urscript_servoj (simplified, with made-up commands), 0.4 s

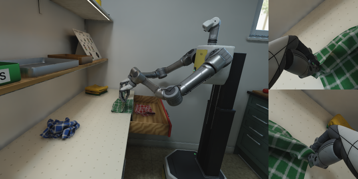R joints 42 37 -47 90 28 -71 53, 732 -222 891, -5 0 -100, 100 -3 -5, 0, tips 18 46 133, 25 58 136, 7 56 135, -11 51 131. L joints 45 22 -52 91 18 -82 63, 698 53 899, -4 0 -100, -100 -1 4, 0, tips 18 -45 134, 25 -58 136, 7 -57 136, -11 -51 131. Torso joints 800. Base. Camera 597 1216 1313, 2 -96 -26, -100 -4 7
right: servoj([0.7252, 0.6531, -0.8271, 1.5724, 0.4924, -1.2308, 0.9293])
right: rq_move(255)
right: set_thumb([0.018, 0.046, 0.133])
right: set_index([0.025, 0.058, 0.136])
right: set_middle([0.007, 0.056, 0.135])
right: set_ring([-0.011, 0.051, 0.131])
left: servoj([0.7850, 0.3761, -0.9131, 1.5838, 0.3172, -1.4301, 1.0942])
left: rq_move(255)
left: set_thumb([0.018, -0.045, 0.134])
left: set_index([0.025, -0.058, 0.136])
left: set_middle([0.007, -0.057, 0.136])
left: set_ring([-0.011, -0.051, 0.131])
set_torso([0.800])
set_base([0.000, 0.000, 0.0000])

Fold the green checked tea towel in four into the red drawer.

right: servoj([0.7031, 0.6707, -0.8476, 1.5935, 0.5315, -1.2292, 0.9160])
right: set_thumb([0.022, 0.079, 0.115])
right: set_index([0.020, 0.034, 0.124])
right: set_middle([0.005, 0.045, 0.130])
left: servoj([0.7538, 0.3624, -0.9198, 1.5857, 0.3260, -1.4563, 1.1088])
left: set_thumb([0.019, -0.054, 0.131])
left: set_index([0.024, -0.051, 0.133])
left: set_middle([0.007, -0.054, 0.134])
